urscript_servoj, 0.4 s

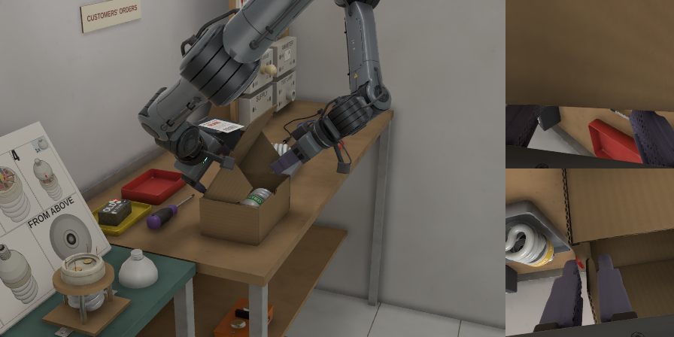R joints 54 21 -146 96 55 -69 84, 368 -112 115, 75 7 -65, -11 99 -1, 20. L joints 37 23 -71 62 -39 10 88, 475 4 121, 7 -76 -64, 31 63 -71, 85. Torso joints 741. Base. Camera -236 1160 661, 44 -82 -37, -88 -47 0
servoj([0.9367, 0.3614, -2.5476, 1.6712, 0.9652, -1.1956, 1.4737]) # right
rq_move(201) # right
servoj([0.6536, 0.4058, -1.2319, 1.0817, -0.6795, 0.1703, 1.5416]) # left
rq_move(25) # left
set_torso([0.741])
set_base([0.000, 0.000, 0.0000])

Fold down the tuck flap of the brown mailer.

servoj([0.9162, 0.6192, -2.4543, 2.0196, 1.0818, -1.0899, 1.1544]) # right
rq_move(255) # right
servoj([0.6538, 0.4057, -1.2323, 1.0796, -0.6792, 0.1715, 1.5403]) # left
